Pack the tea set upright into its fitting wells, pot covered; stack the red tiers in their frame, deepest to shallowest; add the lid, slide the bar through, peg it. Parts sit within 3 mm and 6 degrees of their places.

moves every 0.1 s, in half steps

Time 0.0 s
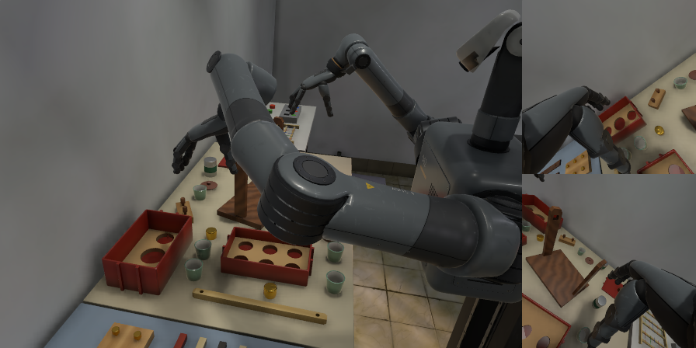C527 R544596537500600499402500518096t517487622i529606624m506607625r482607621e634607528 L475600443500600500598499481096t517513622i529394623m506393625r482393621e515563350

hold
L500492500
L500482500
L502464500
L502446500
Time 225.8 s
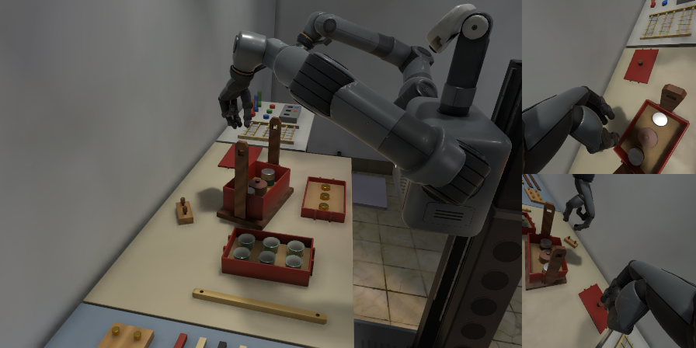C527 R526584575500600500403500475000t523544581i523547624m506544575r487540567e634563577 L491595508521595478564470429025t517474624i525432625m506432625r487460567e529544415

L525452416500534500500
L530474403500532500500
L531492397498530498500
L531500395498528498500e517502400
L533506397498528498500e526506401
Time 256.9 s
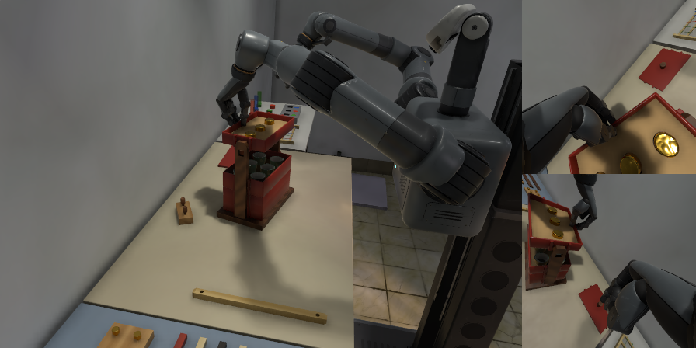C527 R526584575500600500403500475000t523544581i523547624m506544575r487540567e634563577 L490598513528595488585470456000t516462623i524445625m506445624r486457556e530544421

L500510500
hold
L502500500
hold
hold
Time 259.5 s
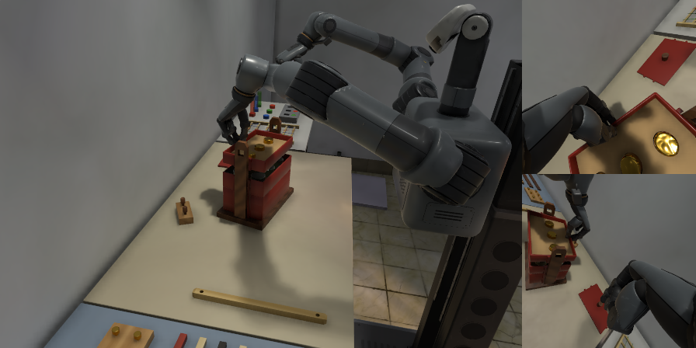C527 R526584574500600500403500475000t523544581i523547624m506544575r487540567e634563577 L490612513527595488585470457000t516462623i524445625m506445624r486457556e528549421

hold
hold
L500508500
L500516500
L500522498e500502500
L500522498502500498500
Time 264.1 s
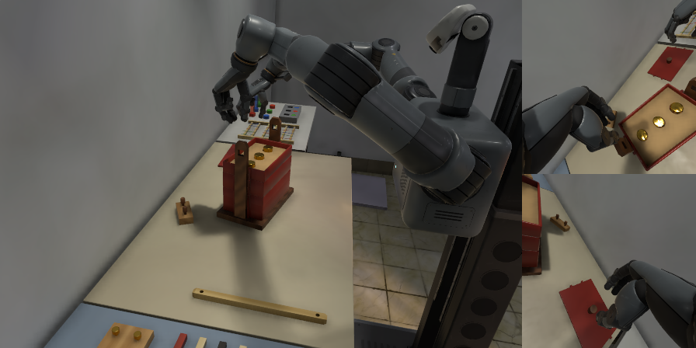C527 R496619586501600500405501470041t517518623i526575625m506576624r487540567e607557579 L489584487521597491584477451019t517471624i525435625m506435624r487460567e533538396

R448592523500496502500m500498500r500500499e425514492 L497468398502506504500e528494407
R459596518t500499500e435522494 L497480396503506506500e530504405
R471596513t500501500i500499500m500499500e449530496 L497490394503504506500e534512407
R485592507t500505499i500497499m500497499r500500499e462532497 L498496390500504504500e538520410
R494568503t500501500i500499500m500500501r500500501 L498500390500506504500e543524414
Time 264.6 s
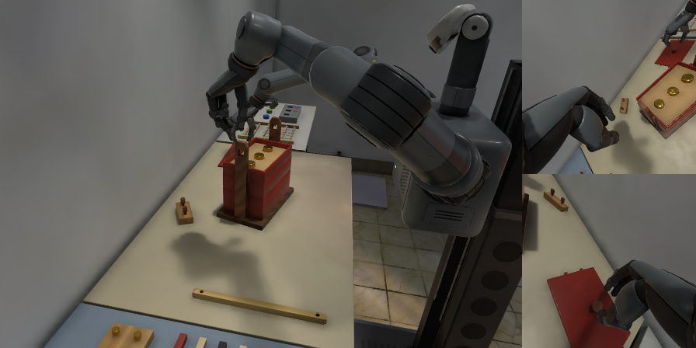C527 R488645590501600500405501469035t517521623i526572624m506573624r487540566e590564577 L488580457515599492583483447019t517471624i525435625m506435624r487460567e542539370

R498542500i500501500m500500501r500500501 L499500392502506504500e547528420
R500518500 L499500392502506504500e554530425
L496500390502504504500e556530433
Rm500500499 L497500392503504506500
L499502392503506506500
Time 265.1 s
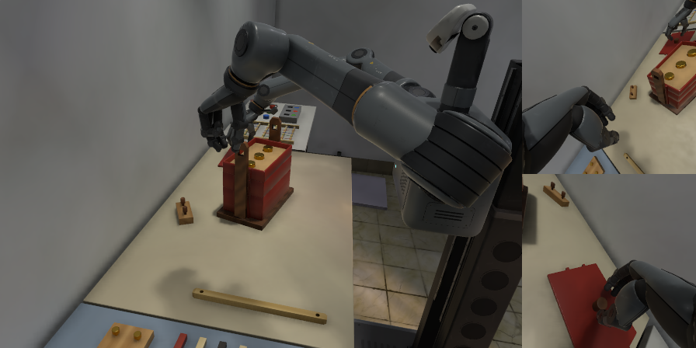C527 R488649590500600500405500469037t517520623i526574624m506573625r487540567e588566577 L487580427509599495581490442019t517471624i525435625m506435624r487460567e558548349

R498500498 L499500392502506504500
L497500392502504504500
L497502392503504506500
L497504394503506506500
R502500500 L497504396502506504500
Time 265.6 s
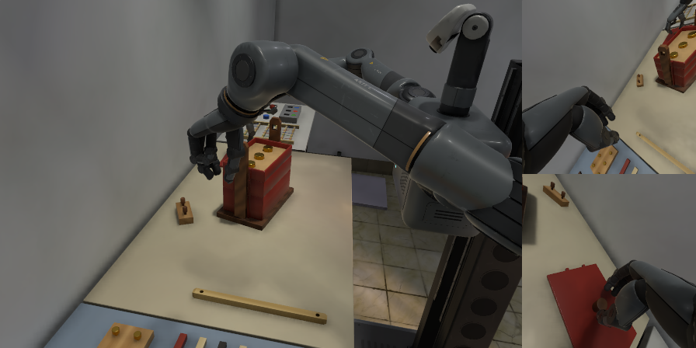C527 R488649590500600500405500469037t517520623i526574624m506573624r487540567e588566577 L486581397503600498578496437019t517471624i525435625m506435624r487460567e574557338

L497508396502504504500
L497510398502504504500
L498512412502504504500
L499522444
L500526474500502500500e510514495
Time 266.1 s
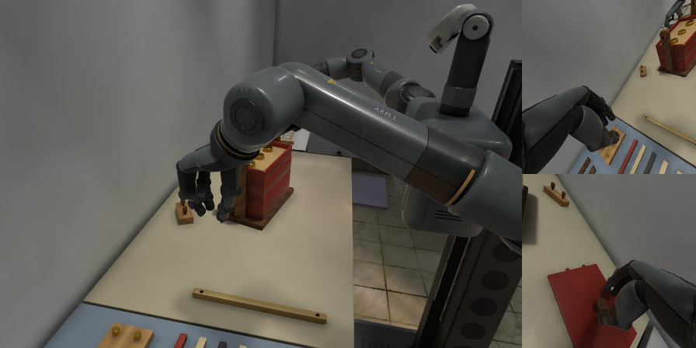C527 R488649590500600500405500469037t517520623i526574624m506573624r487540567e588566577 L485585375501600501576500435019t517471624i525435625m506435624r487460567e584561335

R500500502 L497516494
hold
hold
L502498500
hold
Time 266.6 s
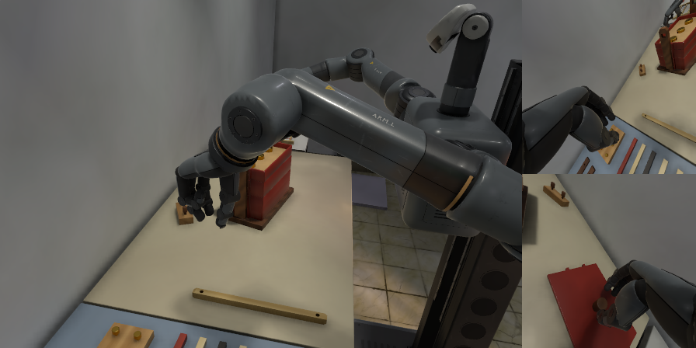C527 R488649590500600500405500469037t517520623i526574624m506573624r487540567e588566577 L485586375501600500576500435019t517471624i525435625m506435624r487460567e584562335

hold
R498500500 L500500500
R498502500
hold
L500500498
hold
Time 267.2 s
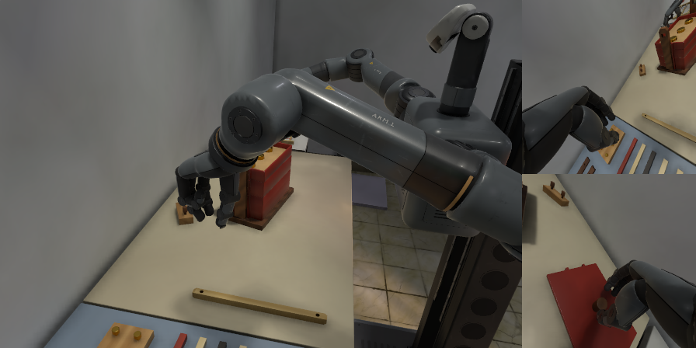C527 R487649590500600500405500469037t517520623i526574624m506574624r487540567e588566577 L485586375500600500576500435019t517471624i525435625m506435624r487460567e584562335

hold
R500510498
R500524500t500501500 L500500502
R500532502t500506500i499494500m500494500
R500532502t500512500i499489500m500489500
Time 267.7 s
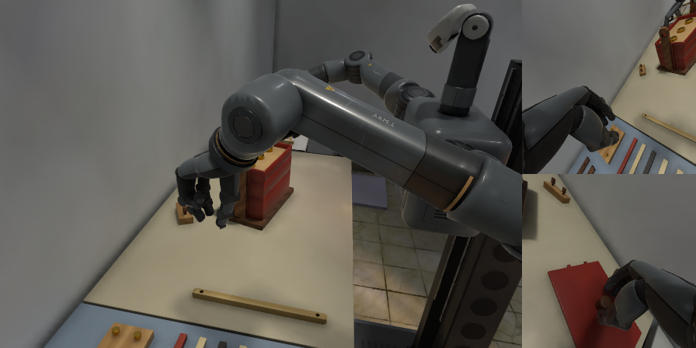C527 R487653590501600500405501469035t517522623i526573624m506572624r487540567e587568577 L485586375501600500576500435019t517471624i525435625m506435624r487460567e584562335

R500522500500500500500i499489500m500489500
Rt500503500i500499500m500499500r500500499
Rt501507498i500499499m500500499r500500498
R502500500t502514495i500496498m500497498r500500497
R500500500t502517494i499493498m500494497r500500497 L502500498
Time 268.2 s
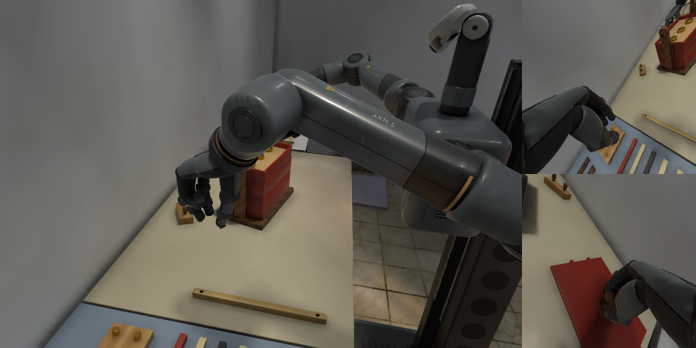C527 R488656590501600500405501469017t517532623i525566624m506565624r487540565e586570577 L485587375501600500576500435019t517471624i525435625m506435624r487460567e584562335

Rt501517494i499490497m500491497r500500497
Rt501511497i499491498m500493498r500500497
Rt501509497i499492498m500494498r500500497 L498500502
Rr500500497
Rt501510497m500495498r500500497 L500500500
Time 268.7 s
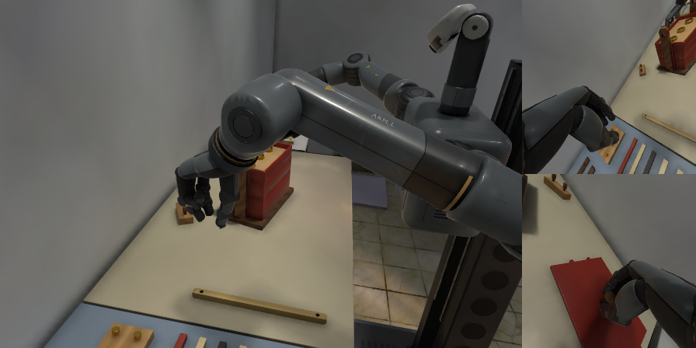C527 R487656590501600500405501469016t517532623i525565624m506564624r487540560e586570577 L485587375501600500576500435019t517471624i525435625m506435624r487460567e584562335

hold
hold
Rr500501499
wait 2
R502488500r500501499
R502472500
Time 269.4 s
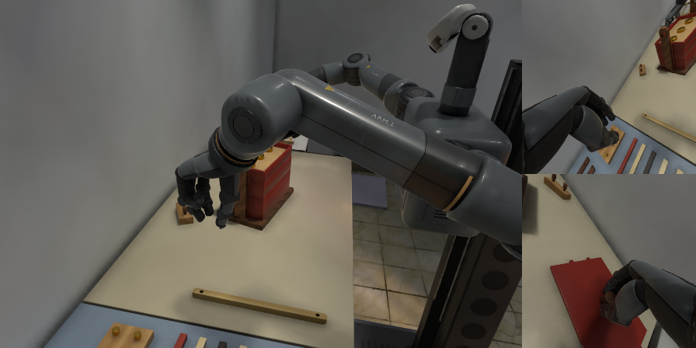C527 R488655590501600500405501469016t517532623i525565624m506564623r487541558e586569577 L485587375501600500576500435019t517471624i525435625m506435624r487460567e584562335

R502446500
R506420499t501511497r500501499e522464500
R514406497t501513496i499492498m500494498
R520400494t501515496i499491498m500493498
R528402494t502517495i499491497m500493497
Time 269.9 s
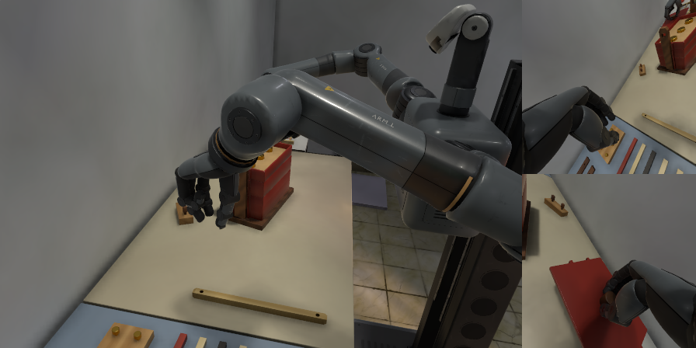C527 R490634589500600500405500469016t517532623i525565624m506563624r486543556e595561578 L485587375501600500576500435019t517471624i525435625m506435624r487460567e584562335

R536404493
R543406490i499489497m500491497
R549408488500502500500t502517494
R553412487
R557414485
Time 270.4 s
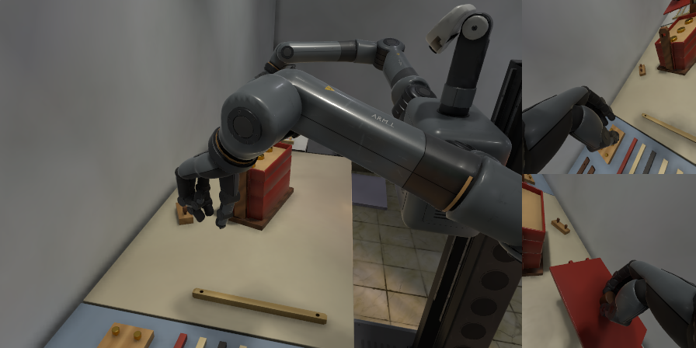C527 R502609586500600500405500470015t517532623i525564625m506563624r486543556e612557579 L485587375501600500576500435019t517471624i525435625m506435624r487460567e584562335

R557416485
R557416487
R557414485
R557414485500502498500 L502498498
R555418485
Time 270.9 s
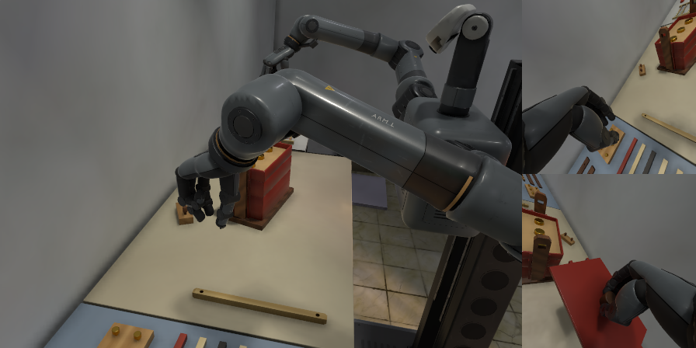C527 R518586582500600501404500470015t517532623i525564625m506563624r486543556e626559578 L485586375501600500576500435019t517471624i525435625m506435624r487460567e584562335

R551424486
R541452490 L498500502
R526486494
R512502497
hold
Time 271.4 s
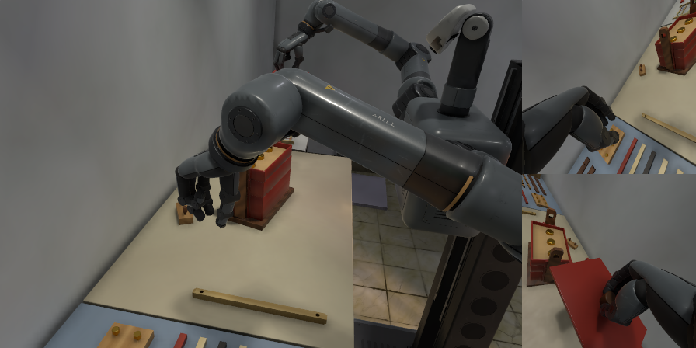C527 R527576580500600500404500471015t517532623i525564625m506563624r486543556e631560577 L485586375501600500576500435019t517471624i525435625m506435624r487460567e584562335

R500500500
hold
L502500498
B500500503
B500500512
R500498498 B500500524
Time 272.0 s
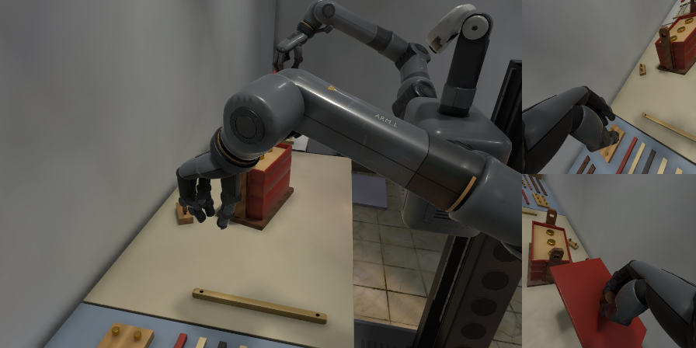C527 R526576579501600500405501469015t517532623i525564625m506563624r486543556e630560577 L486586374501600500576500435019t517471624i525435625m506435624r487460567e586562334

R498498496 L502500496 B500500536
R497498494 B500500546
B500500554
R500498498 B500500561
L502500498 B500500567
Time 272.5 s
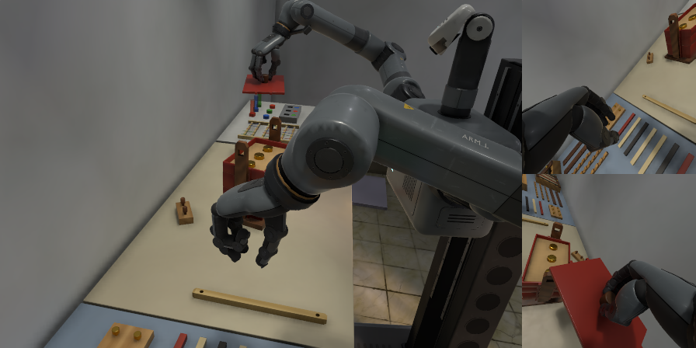C527 R504576559501600500412501453015t517532623i525564625m506563624r486543556e607560576 L502586350501600500587500450019t517471624i525435625m506435624r487460567e608563329

B500500572
R500498498 L502500498500498500500 B500500576
B500500578
B500500578
B500500577
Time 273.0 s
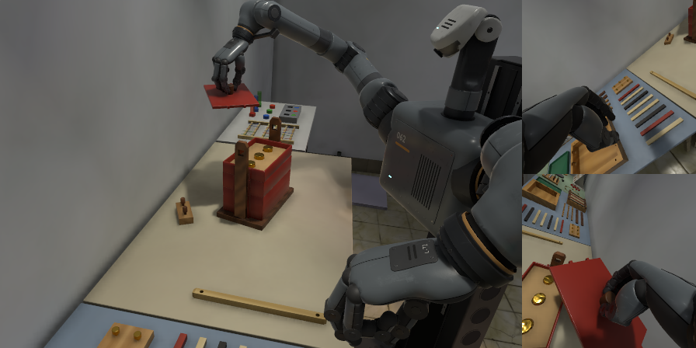C527 R479576520500600501429501430015t517532623i525564625m506563624r486543556e572560567 L537586319500600501598500478019t517471624i525435625m506435624r487460567e644563330

B500500573
B500500568
B500500561
B500500554
R500500502 L498500502 B500500545
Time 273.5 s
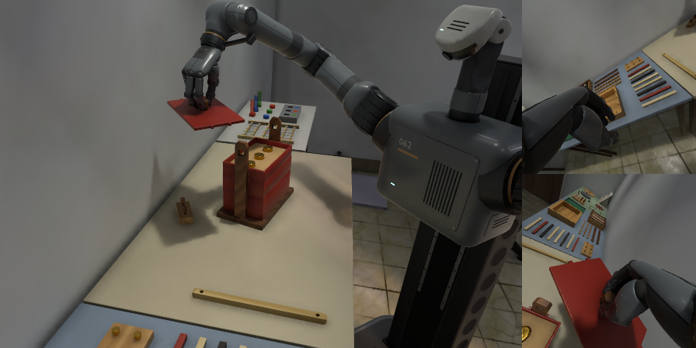C527 R467576482500600501449501414015t517532623i525564625m506563624r486543556e546560550 L573586301500600501600500503019t517471624i525435625m506435624r487460567e674563339

B500500536
R500500504 B500500525
Rt503517495m500491496 B500500514
R500498504 L496498502 B497500504
B487500500
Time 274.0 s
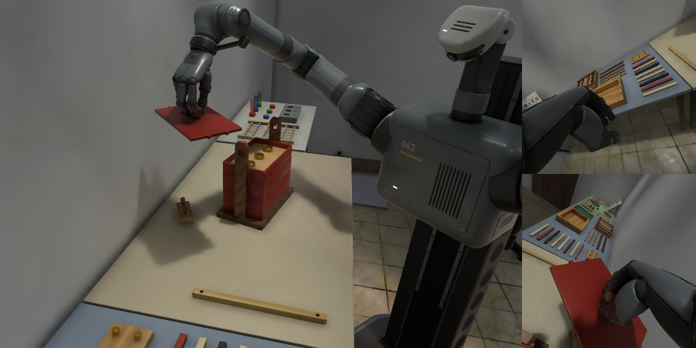C527 R465576469500600501457501410016t517532623i525564625m506563624r486543556e538560543 L586587298500600501599500511019t517471624i525435625m506435624r487460567e684563344

L502498502 B472500499
B459500500
R513492507 L512494505498502502500 B451500500
L506496503 B451500500
B459500500
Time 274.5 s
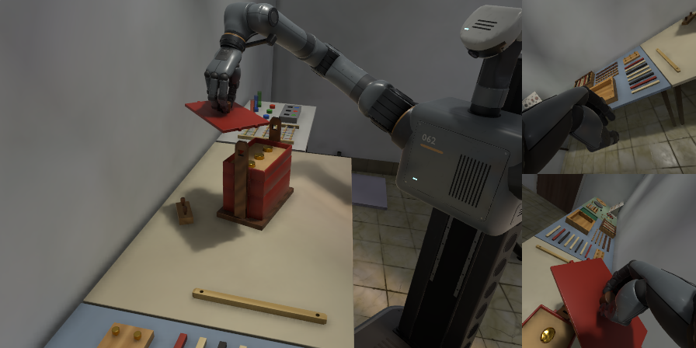C527 R484575482500600500456500410016t517532623i525564625m506563624r486543556e556560556 L605586311500600500599500510019t517471624i525435625m506435624r487460567e701562356

B473500500
Rt502516495m500492497 B488500500
B498500496
B501500488
B501500477
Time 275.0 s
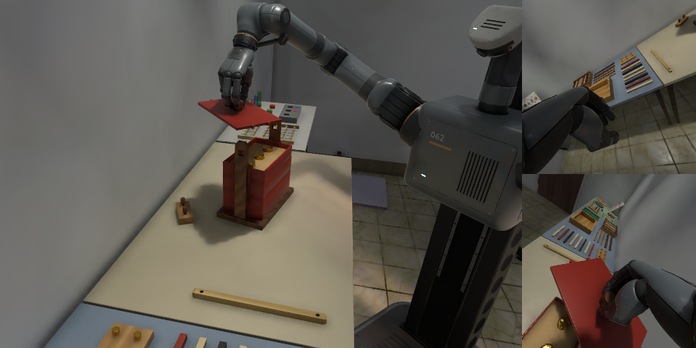C527 R489576487500600501456501410016t517532623i525564625m506563624r486543556e563560561 L609587315500600500600500510019t517471624i525435625m506435624r487460567e706563359

R503498506 B500500467
L500496504 B500500460
B500500453
R500500500 B500500446
L498502500 B500500439
